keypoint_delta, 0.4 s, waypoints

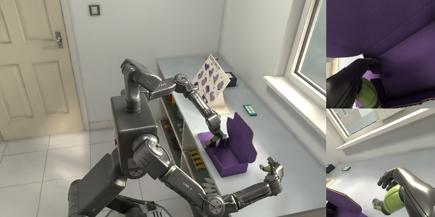R 522 1032 1013, -26 50 83, 96 2 29, 35, tips 15 23 124, 21 73 125, 4 73 125, -12 72 122, -28 74 110. L 307 1112 1242, -30 95 2, -84 -26 -48, 96, tips 15 23 117, 25 -116 118, 4 -117 119, -12 -117 116, -28 -113 96. Base. Camera 1905, 1 56 83, 100 -1 0

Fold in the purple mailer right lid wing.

R482505542506502501497502498t500499500i500499500m500499500r500500500l500500500 L502508497489492507488499505t500500500i478509500m512502501r500500500l500499499 B500500500
